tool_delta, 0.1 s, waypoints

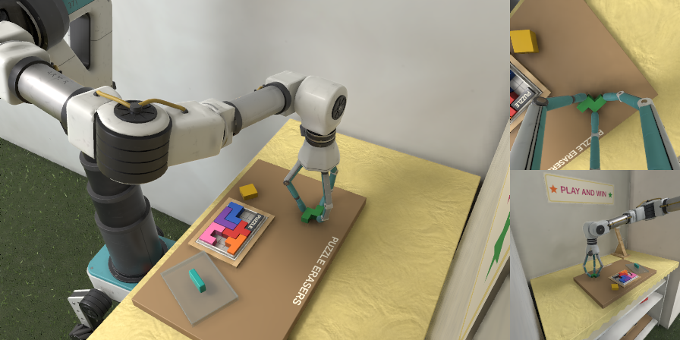R 107 758 717, 0 100 0, 97 0 -23, 39, tips 0 -26 199, 22 13 200, -22 13 199. Camera 800, -3 66 75, 100 4 0

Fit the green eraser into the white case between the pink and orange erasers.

R500500485500500500485t500504499i494496498m506496498
